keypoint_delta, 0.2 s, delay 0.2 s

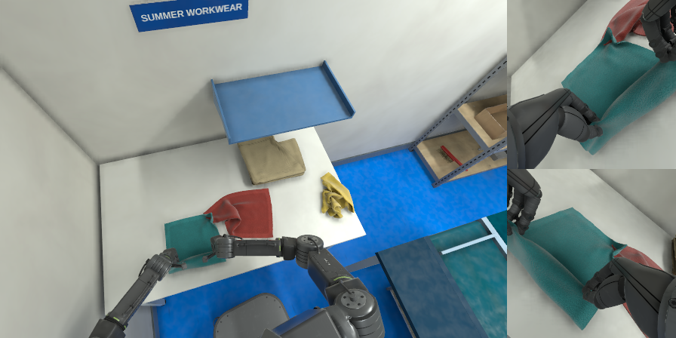R -95 1161 209, -2 94 -35, -36 31 88, 0, tips 13 36 104, 18 43 106, 3 39 104, -11 40 102, -23 41 92. L -255 1160 163, 13 95 -29, 19 -31 -93, 3, tips 13 -28 106, 17 -43 106, 3 -44 106, -10 -38 102, -23 -39 92. Base. Camera 1214, 5 88 47, 100 -6 0

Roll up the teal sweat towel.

R500497493503502505495505523t499487500i500513501m499516502r500517501l498519502 L499504505498502507500499498t501482494i499510496m500505498r500500500l500500500 B500500500
